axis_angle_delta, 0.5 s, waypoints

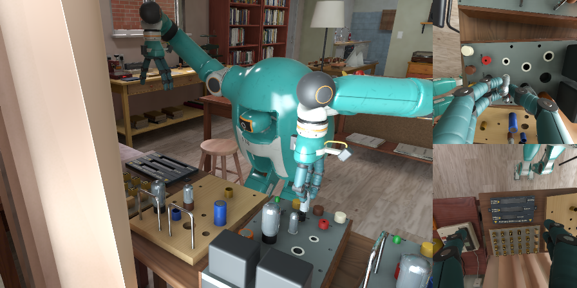R 363 -299 321, 0 0 -100, 0 100 0, 126, tips 0 -75 146, 12 74 147, -12 74 147. L 471 355 170, -7 0 -100, 100 7 -7, 6, tips 0 12 144, 12 -12 146, -12 -11 146. Base. Camera 1058 603 520, -70 -61 -36, -66 75 1

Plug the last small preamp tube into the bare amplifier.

right position: 0.0 0.0 0.0
left position: -0.5 3.0 -5.3; rotation: -0.04 0.09 -0.99 0.7; gripper: 0.0; thumb: 0.0 -2.9 -1.8; index: 0.0 2.5 -1.3; middle: 0.0 2.5 -1.3
